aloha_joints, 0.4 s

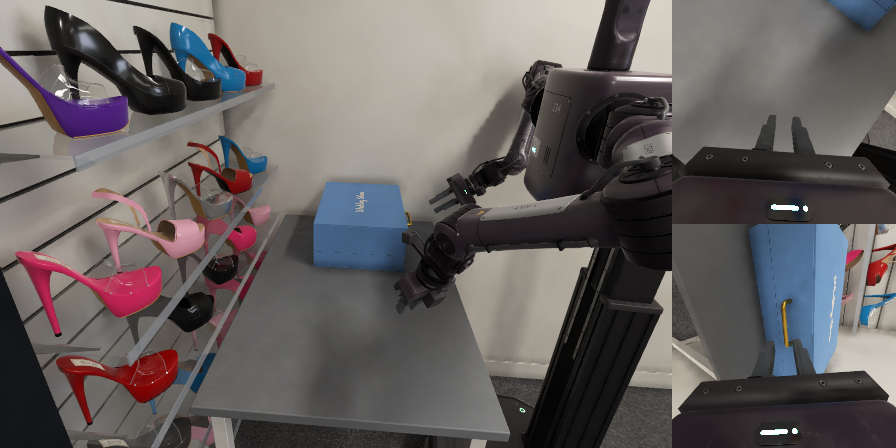R joints 44 108 -126 134 44 -9 -31, 305 -362 150, 82 8 -57, 57 6 82, 26. L joints 88 72 -122 126 -32 -17 79, 392 179 116, 29 -37 -88, -78 -63 0, 22. Torso joints 809. Base. Camera 436 890 629, 15 -90 -42, -98 -18 2
[1.535, 1.260, -2.128, 2.203, -0.567, -0.288, 1.377, 0.20, 0.761, 1.889, -2.195, 2.346, 0.771, -0.161, -0.548, 0.24, 0.809, 0.000, 0.000, 0.000]

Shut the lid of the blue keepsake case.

done
